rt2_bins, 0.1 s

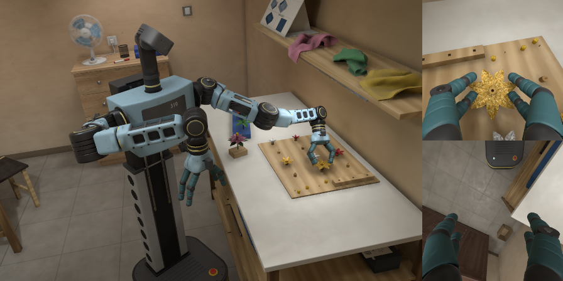R 504 -139 327, 0 0 -100, 0 100 0, 112, tips 19 -66 131, 19 66 131, -19 66 131, -19 -66 131. L 448 570 64, 50 -44 -75, -67 -74 -1, 51, tips 19 33 131, 19 -34 131, -19 -36 131, -19 36 131. Base. Camera 1199 -626 956, -69 53 -48, 64 76 -8

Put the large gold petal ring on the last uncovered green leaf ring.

0 128 128 128 128 128 128 0 128 128 128 128 128 128 128 128 128 128 128 128 114 126 132 128 128 139 140 128 128 128 128 128 128 128 128 128 128 128 128 128 128 128
